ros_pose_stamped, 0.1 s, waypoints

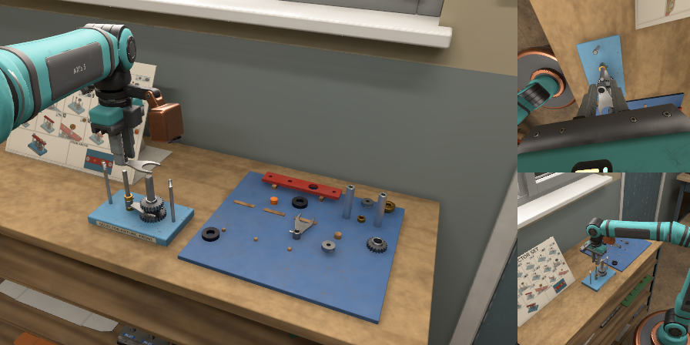R 577 10 158, 0 -1 -100, 96 -26 0, 24. Base. Camera -205 -327 619, 85 6 -52, 9 -100 3
pose: {position: {x: 0.5770, y: 0.0098, z: 0.1581}, orientation: {x: 0.795, y: 0.607, z: -0.003, w: 0.003}}
gripper: {position: 0.0241}
base: {forward: 0.0000, left: 0.0000, turn_left: 0.000}

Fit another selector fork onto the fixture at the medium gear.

pose: {position: {x: 0.5778, y: 0.0139, z: 0.1468}, orientation: {x: 0.802, y: 0.598, z: -0.002, w: 0.000}}
gripper: {position: 0.0118}
base: {forward: 0.0007, left: 0.0001, turn_left: 0.000}
